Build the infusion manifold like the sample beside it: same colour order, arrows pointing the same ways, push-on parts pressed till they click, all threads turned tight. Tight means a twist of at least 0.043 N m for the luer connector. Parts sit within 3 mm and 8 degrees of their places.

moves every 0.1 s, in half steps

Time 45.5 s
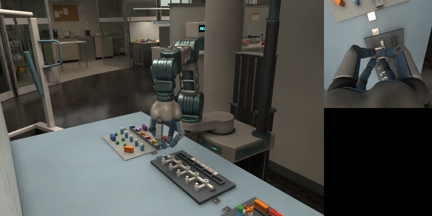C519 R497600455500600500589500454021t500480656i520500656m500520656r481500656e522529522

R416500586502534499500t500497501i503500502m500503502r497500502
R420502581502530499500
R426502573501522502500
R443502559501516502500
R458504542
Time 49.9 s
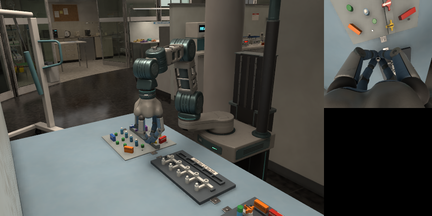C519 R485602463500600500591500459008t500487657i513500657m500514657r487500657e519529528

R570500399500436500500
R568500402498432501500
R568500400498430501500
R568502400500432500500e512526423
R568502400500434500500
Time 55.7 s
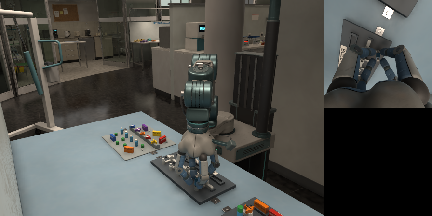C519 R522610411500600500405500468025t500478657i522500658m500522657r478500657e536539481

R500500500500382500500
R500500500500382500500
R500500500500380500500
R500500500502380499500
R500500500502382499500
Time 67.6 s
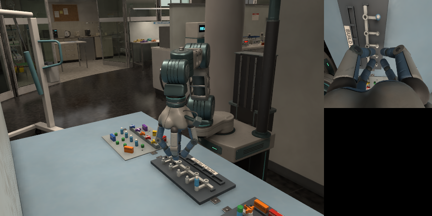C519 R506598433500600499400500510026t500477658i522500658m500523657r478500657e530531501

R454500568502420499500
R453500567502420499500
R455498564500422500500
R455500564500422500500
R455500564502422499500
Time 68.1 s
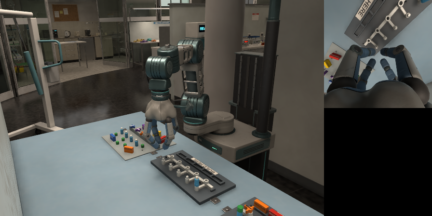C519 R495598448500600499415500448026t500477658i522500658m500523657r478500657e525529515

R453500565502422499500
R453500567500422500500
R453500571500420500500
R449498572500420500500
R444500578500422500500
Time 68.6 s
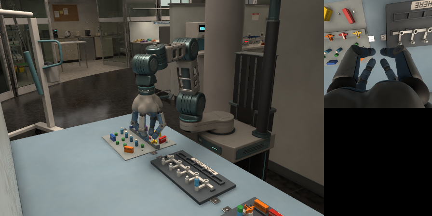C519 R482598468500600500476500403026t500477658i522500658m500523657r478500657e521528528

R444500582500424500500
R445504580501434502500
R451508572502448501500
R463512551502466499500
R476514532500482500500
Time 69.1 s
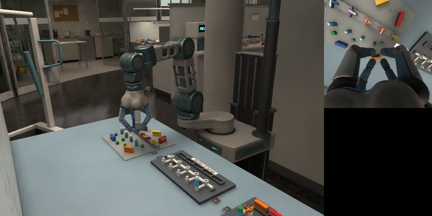C519 R469599485500600500526500403026t500477658i522500658m500523657r478500657e517527539

R490514516
R497510505
R500506500
hold
hold
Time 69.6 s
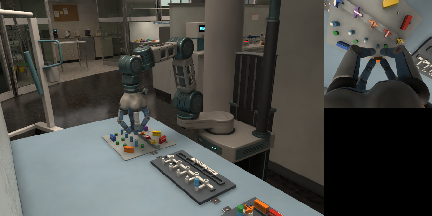C519 R467602488500600500531500405026t500477658i522500658m500523657r478500657e517528540

R500500500
hold
hold
R504520505500506500500
R505540509500510500500
R502550508500512500500
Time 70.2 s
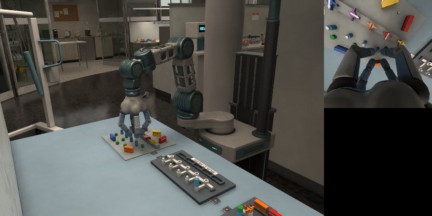C519 R468606489500600500527500404026t500477658i522500658m500523657r478500657e517527540

R501550504500510500500
R502542501500506500500
R500530500
R500518500
R500512500t500505500i494500500m500496501r504500501
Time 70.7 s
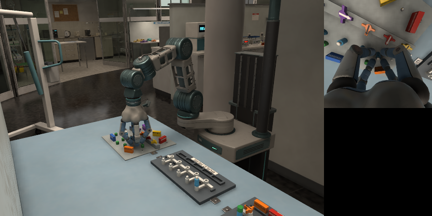C519 R468616490500600500523500403026t500478658i522500658m500523657r478500657e515528539

hold
Rt500505500i494500500m500495500r505500500
Rt500505500i494500500m500494500r506500500
R500500500t500505500i494500500m500494500r506500500
Rt500505500i494500500m500494500r505500500
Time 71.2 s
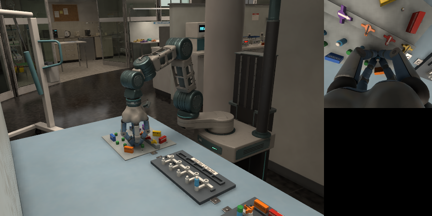C519 R468616490500600500523500403011t500485658i514500659m500515658r484500658e515528539

Rt500501500i497500499m500498499r502500499
Rt500506497i490500495m500491495r510500495
Rt500510493i483500489m500484490r517500490
Rt500513492i479500487m500479488r521500488
hold
Rm500481489r520500488
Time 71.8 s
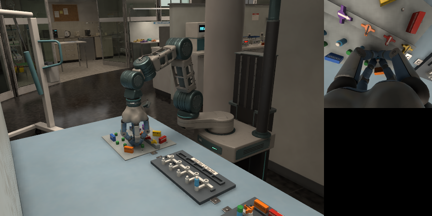C519 R468617490500600500523500403008t500487657i512500658m500514657r486500658e515528539

hold
hold
R500492500
R500482500
R500468500
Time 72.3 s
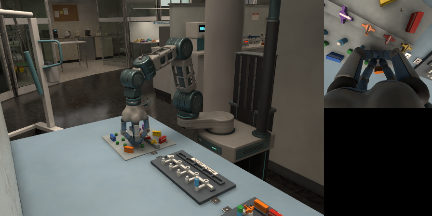C519 R468615490500600500523500403008t500487657i512500658m500514657r486500657e516528539

R501454498
R509438489500488500500
R519430473502472499500
R537440445502454499500
R555462418500440500500
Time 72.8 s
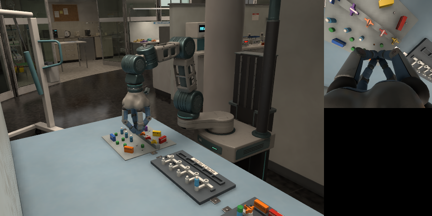C519 R472600484500600500540500408008t500487657i512500658m500514657r486500657e519527538

R563482405500430500500
R563494405500424500500
R562500408500422500500
R561502412500422500500
R560500415499422498500
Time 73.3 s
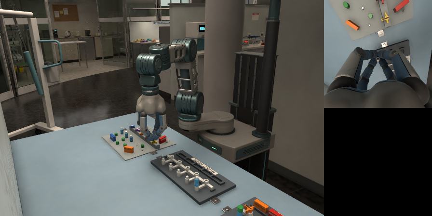C519 R488598460500600500589501454008t500487657i512500658m500514657r486500657e520529524

R557500414499422498500
R559500413500422500500
R562500410498422501500
R564502407498426501500
R561504406498432501500
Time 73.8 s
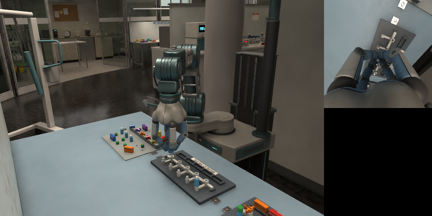C519 R504598437500600500598500522008t500487657i512500658m500514657r486500657e523533506

R559510413500444500500
R551516428500458500500
R532522453498476501500
R517524474498488499500
R507518489
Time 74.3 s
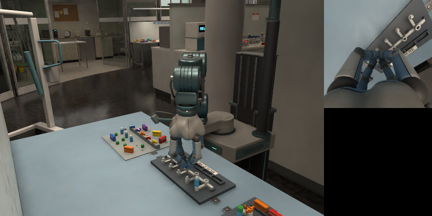C519 R515602421500600501585500553008t500487657i512500658m500514657r486500657e527539491

R501512498
R500506500t500511494
R498504501
R498502501
hold
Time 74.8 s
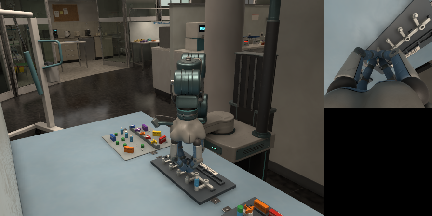C519 R515604420500600500585500553008t500487657i512500658m500514657r486500657e527539491

hold
hold
R499516502
R497530503
R497530503
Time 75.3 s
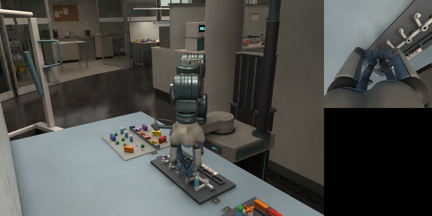C519 R515608421500600500585500553008t500487657i512500658m500514657r486500657e527540492

R500518500
R500508500
hold
hold
R498502501500516500500
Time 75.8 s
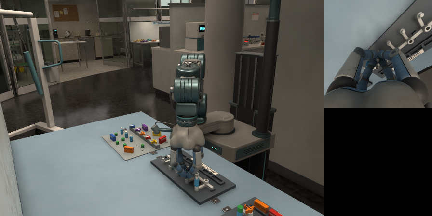C519 R515609421500600500585500553008t500487657i512500658m500514657r486500657e526540492

R498502501500536500500
R498502501501570502500e500504500
R498502501501600502500
R498502501500616500500
R498502499500620500500
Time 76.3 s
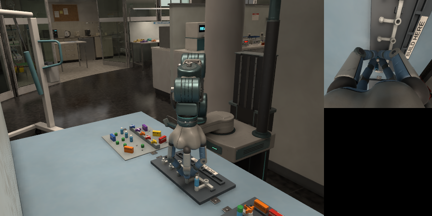C519 R515610421500600500598500479008t500487657i512500658m500514657r486500657e527540492

R498502499500622500500
R498502499500622500500
R498502499500620500500
R496502499500620500500
R496502499500622500500
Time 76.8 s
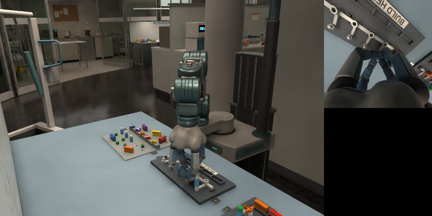C519 R515610421500600500528500404008t500487657i513500658m500514657r486500657e528538491

R496502499500622500500
R496502501500620500500
R496502501500620500500
R496502501502622499500
R496502501502622499500
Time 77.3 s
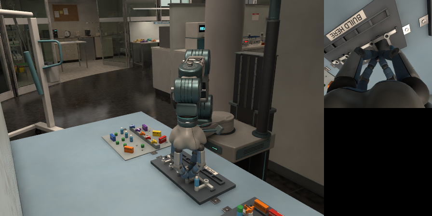C519 R515610420500600500437500423008t500487657i513500658m500514657r486500657e531536490

R496502501500620500500
R496502501501620502500
R497502503500622500500t500511495i479500487m499481489e504498499
R497502503500622500500
R497502503500620500500
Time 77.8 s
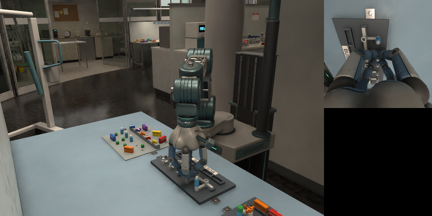C519 R515610420500600499404500529008t500487657i512500658m500513657r486500657e533535490

R497502503502616499500t500508496i484500491m499486492r515500492
R497502503502588499500t500503498i494500497m500495497r505500497
R497502503500554500500t500499500i501500500m500501500r499500500
R499502502500512500500t500497500i503500500m500503500r497500500
R499502502500476500500t500495500i505500500m500505500r496500500
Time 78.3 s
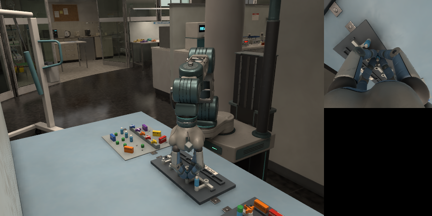C519 R515610420500600500430500571013t500484657i515500658m500516657r483500658e534535489

R499502502500432500500t500493500i509500499m500507500r493500500
R500500500500400500500t500493500r495500500
R500498500500384500500t500497500i504500500
R500500500500380500500
R500498500500380500500t500501500
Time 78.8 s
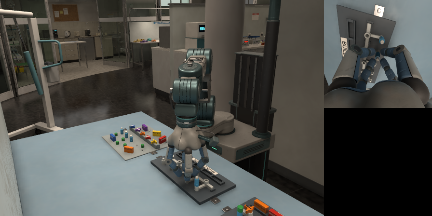C519 R515610421500600500401500487026t500477657i522500658m500522657r478500658e532535490

R500498500500382500500
R500500500500382500500
R500500500500382500500
R500500500500380500500
R500500500500380500500
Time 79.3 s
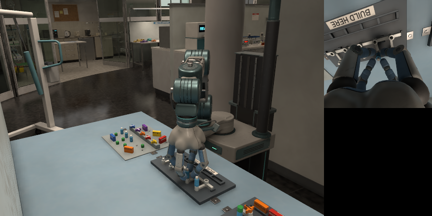C519 R515610421500600500464500407025t500478657i522500658m500522657r478500658e530537491

R500500500500380500500
R500500500500382500500
R500500500500382500500
R500500500500382500500
R500500500500380500500
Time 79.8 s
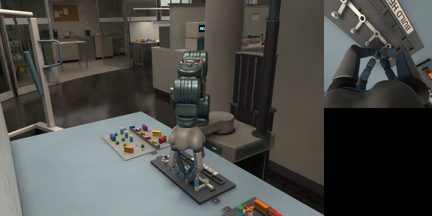C519 R515610420500600500565500424025t500478657i522500658m500522657r478500658e529538491

R501500502500380500500e488512502
R501500502500382500500
R498498501500382500500
R500500500500380500500
R502500499500386500500t500505500i494500500m500495500r505500500
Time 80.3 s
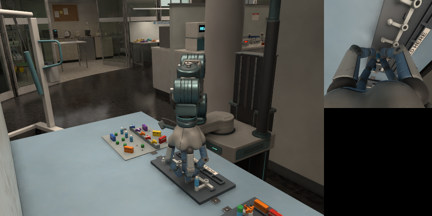C519 R515610421500600500598500521025t500478657i522500658m500522657r478500658e526540492

R500500500500414500500
R500500500500448500500t500505500i494500500m500495500r505500500
R500500500500488500500t500505500i494500500m500495500r505500500
R500498500500526500500t500505500i494500500m500495500r505500500
R500500500500568500500t500505500i494500500m500497500r503500500
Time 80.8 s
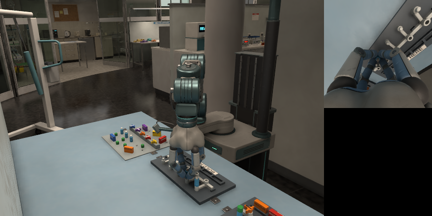C519 R515610421500600500593500537011t500486658i514500658m500516658r484500658e526540492

R500500500500600500500t500501500i498500499m500498499r502500499
R500500500500616500500t500505497i491500495m500490495r510500495
R500502500500620500500t500510494i484500490m500483490r517500490
R498500499500620500500t500513493i479500487m500479488r521500488
R498500499500620500500t500512493
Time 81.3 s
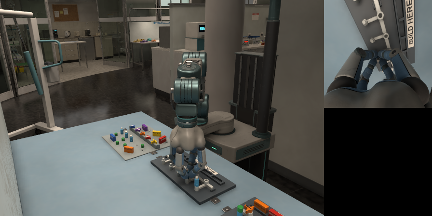C519 R515610421500600500579500439008t500488657i512500658m500514657r486500657e528539491

R498500499500620500500r519500489e502498499
R498498499501620502500
R498498499500620500500
R496498499500620500500
R496498499500620500500
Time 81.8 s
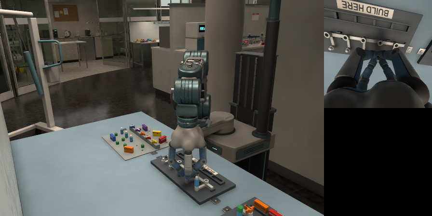C519 R515610421500600500485500401008t500487657i512500658m500514657r486500657e529537491

R496500499500620500500
R496498499500620500500
R494498502500620500500
R494498502501620502500
R494498502501620502500e504496499
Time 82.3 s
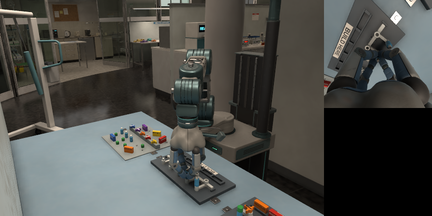C519 R515610420500600500406500466008t500487657i512500658m500514657r486500657e532536490

R494498502500620500500
R495498504500620500500
R497498503500620500500
R497498503500614500500
R497498503500588500500
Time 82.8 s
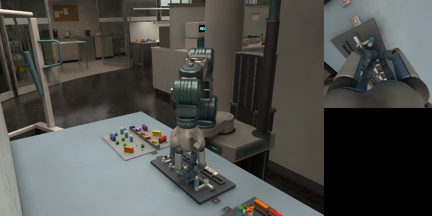C519 R515610420500600500423500564008t500487657i512500658m500514657r486500657e534535489

R497498503500556500500
R497498503501526502500
hold
R497498503500502500500
hold
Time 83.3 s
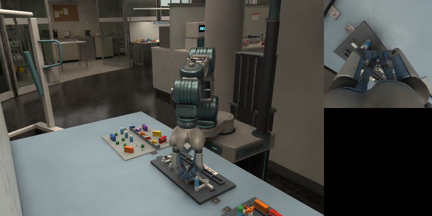C519 R515611420500600500436500577008t500487657i512500657m500514657r486500657e535534489

hold
hold
R497498503500506500500t500506497i490500494m500490495r510500495
R497498503500510500500t500499500i499500500m500499500r499500500
R497498503500488500500t500498500i502500500m500502500r498500500
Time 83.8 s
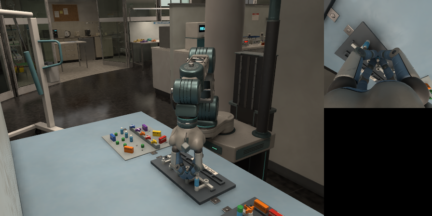C519 R515610420500600499439500579010t500486657i513500658m500515658r484500658e535534489

R497498503502456499500t500496500i504500500m500504500r496500500
R499500502502420499500t500493499i509500499m500508499r493500499
R501500502500394500500t500493500m500506500
R501500502500382500500i505500500r497500500
R500498500500382500500t500499500
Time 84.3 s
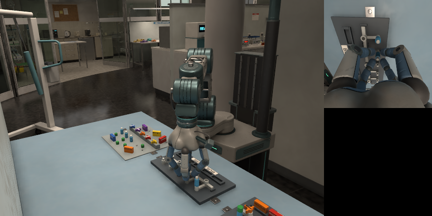C519 R515610421500600500400500508026t500477657i522500657m500522657r478500657e533535490

R499500498500382500500t500501500
R500500500499380498500t500501500
R501500502499380498500
R500498500500380500500
R500498500500380500500
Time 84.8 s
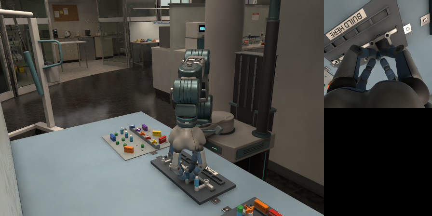C519 R515610421500600500445500416025t500478657i522500658m500522657r478500657e530536490

R500500500500382500500
R498500501500382500500
R500500500500382500500
R500500500500382500500e489512504
R500498500500380500500
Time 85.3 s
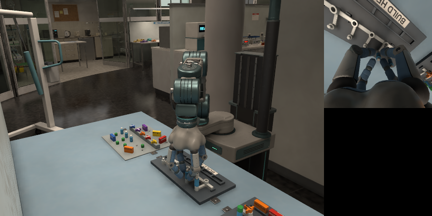C519 R515610421500600500547500412025t500478657i522500658m500522657r478500657e528538491

R501498502500380500500
R502500499500382500500
R500500500500382500500
R498500501500380500500
R500500500500380500500
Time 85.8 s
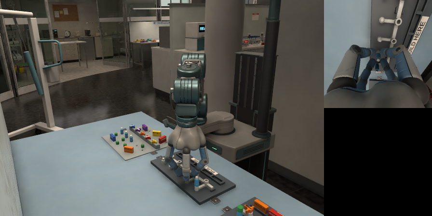C519 R515610421500600500600500500025t500478657i522500658m500522657r478500657e527540491

R500500500500386500500t500504500i495500500m500495500r505500500
R500498500500414500500
R500498500500448500500t500505500i495500500m500495500r505500500
R500500500500490500500t500505500i495500500m500495500r505500500
R500500500500526500500t500505500i495500500m500495500r505500500
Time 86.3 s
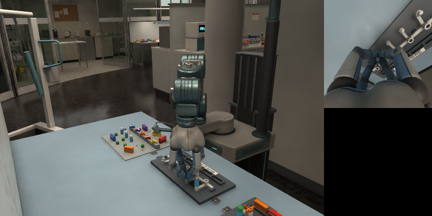C519 R515610421500600500588500547012t500485657i516500658m500516658r484500658e526540491

R498500501500568500500t500505500i495500500m500499500r503500500
R498500501500600500500t500501500i494500500r500500499
R500502500500616500500t500504498i493500496m500491496r509500496
R500502500500620500500t500508495i486500491m500482491r516500491
R499500498500620500500t500512493i481500487m500477487r522500488e502498499
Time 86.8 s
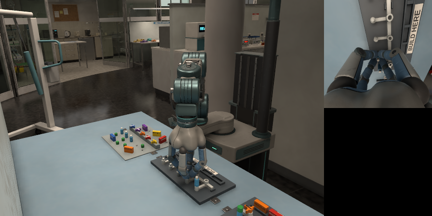C519 R515610421500600500590500457008t500488657i513500657m500515658r486500657e527539491

R499500498500620500500r520500488
R498500499500620500500
R498498499501620502500m500479488r519500489
R498498499501618502500
R498498499500620500500
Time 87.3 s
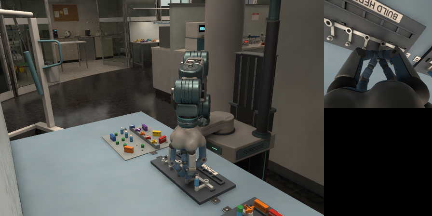C519 R515610421500600500506500400008t500488657i513500657m500514658r486500657e529538491

R496498499500620500500
R496498499500620500500
R496498499500620500500e502496499
R496498499498620501500
R496498501501620502500
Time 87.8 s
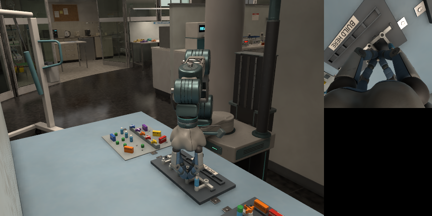C519 R516610420500600500415500447008t500488657i513500657m500514658r486500657e531536490

R496498501500620500500
R494498502500620500500
R494498502500620500500
R494498502500620500500
R495498504500614500500e504496501
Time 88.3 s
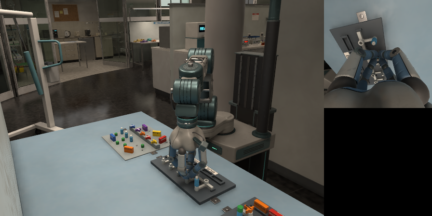C519 R515610420500600500413500549008t500487657i513500657m500513657r486500657e533535489

R497498503501588502500
R497498503501558502500
R499498502500530500500
Ri482501489m500482489r519501489
hold
